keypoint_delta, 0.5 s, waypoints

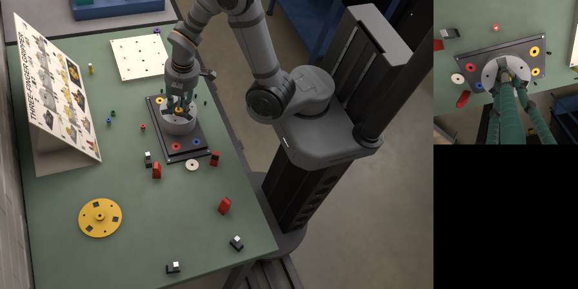R 8 1048 839, 0 100 0, -75 0 66, 36. Base. Camera 1138, 10 82 56, 99 -12 0

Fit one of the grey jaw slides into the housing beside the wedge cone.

R500482500497500503503500497 B500500500
